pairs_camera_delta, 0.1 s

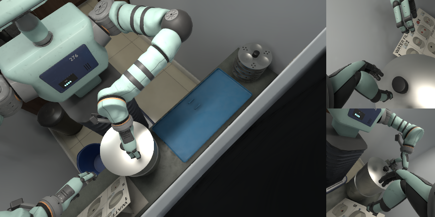R -252 248 579, 8 36 93, 60 -76 25, 56, tips 12 5 105, 18 74 105, 3 74 105. L -106 136 638, 6 37 93, -40 -84 36, 41, tips 12 -12 105, 18 -67 106, 3 -65 105. Base. Camera 989, -7 -36 -93

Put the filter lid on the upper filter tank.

R: position x=+0 y=+0 z=+0 grip=+1 thumb thumb_x=+0 thumb_y=+0 thumb_z=+0 index index_x=+0 index_y=+1 index_z=+0 middle middle_x=+0 middle_y=+0 middle_z=+0 | L: position x=-10 y=-5 z=-8 grip=+8 thumb thumb_x=+0 thumb_y=+3 thumb_z=+0 index index_x=+0 index_y=-3 index_z=+0 middle middle_x=+0 middle_y=-5 middle_z=+0 | base forward=+0 left=+0 turn_left=+0.0
